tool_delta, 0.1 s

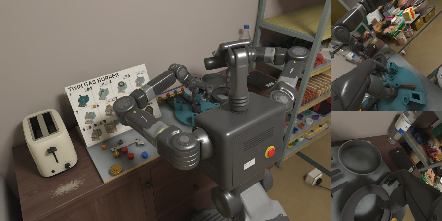R 339 741 1275, -12 98 -16, 58 20 79, 48, tips 15 15 124, 23 79 126, 6 78 125, -10 40 66, -21 39 60. L 143 712 1064, 7 100 5, -92 8 -37, 33, tips 15 -18 126, 23 -79 128, 6 -53 115, -9 -40 65, -22 -39 59. Base. Camera 847, -3 59 81, 100 5 0

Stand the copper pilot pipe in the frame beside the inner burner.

R500500500500500500501t500500500i500500500m500501500r500500500l501500500 L500500500500500500537t501531497i495473496m499509463r500500500l500500499 B500500500
